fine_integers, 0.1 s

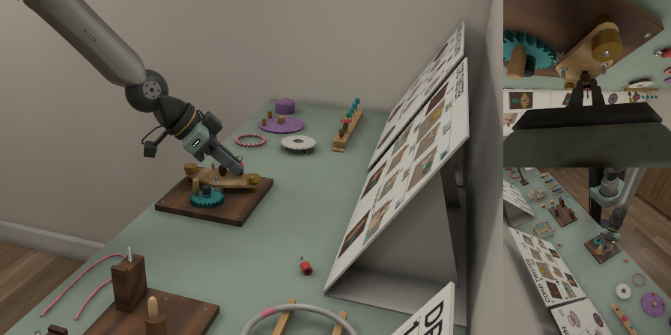R 501 -415 832, 33 -63 -70, 89 46 0, 14. Camera -370 -765 1260, 85 31 -42, 34 -94 0
50095,-41537,83161,12537,20612,-5227,1393

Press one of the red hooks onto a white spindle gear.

50096,-41536,82464,12548,20644,-5223,807
